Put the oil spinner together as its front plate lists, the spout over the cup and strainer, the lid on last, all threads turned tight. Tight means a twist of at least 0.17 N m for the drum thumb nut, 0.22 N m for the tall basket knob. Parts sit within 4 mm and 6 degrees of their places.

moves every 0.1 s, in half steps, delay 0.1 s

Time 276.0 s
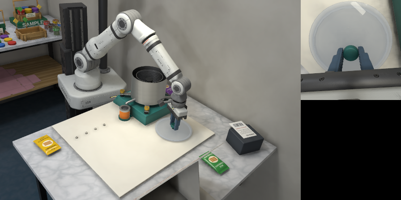C533 R547710514500600500460500592031e484601561

R500410500
R500394500
R500386500
R500386502
R500388502
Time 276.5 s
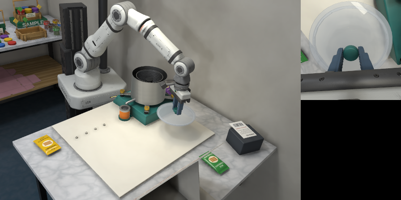C533 R547684514500600500460500592031e478593565

R498388504
R488392515
R476400531
R459420556
R445444574
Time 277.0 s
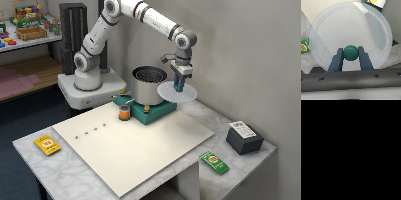C533 R543657519500600500460500592031e470586572

R438462585
R435472589
R433482591500500502500
R433492591
R433504591
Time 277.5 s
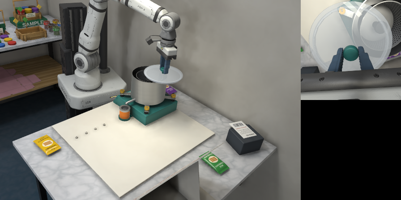C533 R527649542500600499460501592031e451575588

R436516585
R450530567
R469538541
R486528518
hold
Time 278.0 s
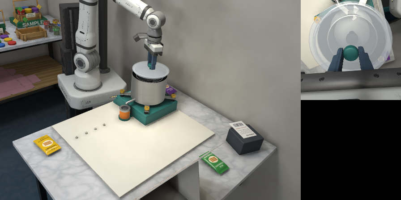C533 R514655559500600500460500592031e434572599

hold
hold
R502510500
R502522500
R500524500
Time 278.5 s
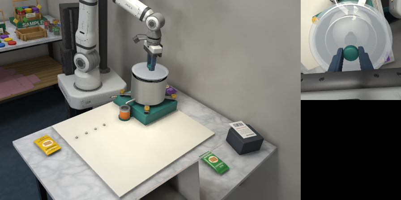C533 R514657559500600500460500592031e434572599

R500516498
R500506500
R500502500
hold
hold
R500502500
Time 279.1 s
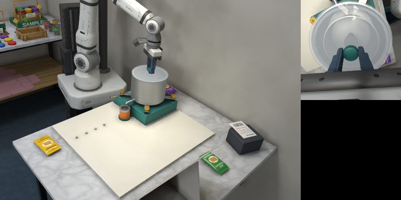C533 R514660559500600500460500592031e436572599

R500506500
R500508500
R500506500
hold
hold
R500500500
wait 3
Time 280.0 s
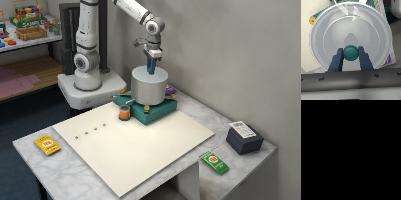C533 R514661559500600500460500592031e436572598

R500500500500500500539
hold
hold
hold
hold
hold
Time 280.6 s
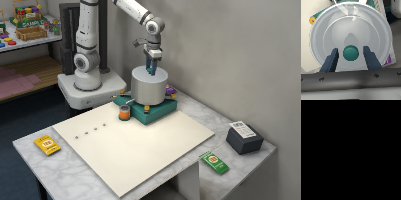C533 R514661559500600500460500592057e436572598

hold
hold
R500492500
R500476500
R493462493
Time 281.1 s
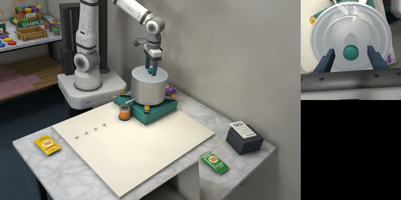C533 R514660559500600500460500592070e436572599

R472454477
R451456456
R433464438
R424476429
R418482426
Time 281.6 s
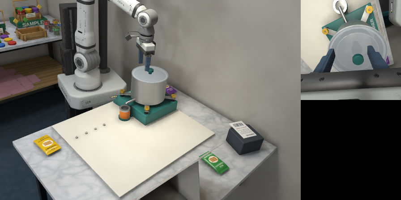C533 R503650549500600500460500592070e430572601

R422484429
R434486440
R454490458
R478496479
hold
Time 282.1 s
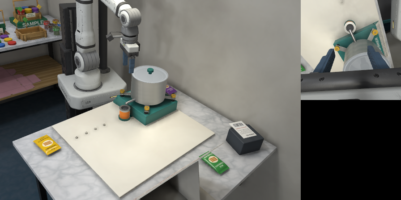C533 R487646534500600500460500592070e427572603

R500500500
hold
hold
hold
hold
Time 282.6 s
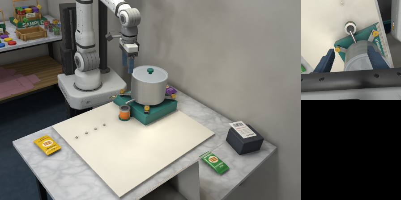C533 R486646534499600500460500592070e427572603

hold
hold
hold
hold
hold
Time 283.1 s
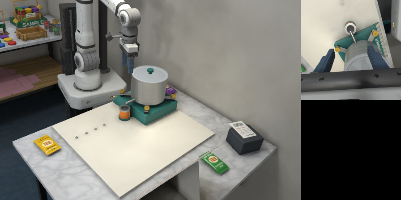C533 R486646534499600500460500592070e427572603

done
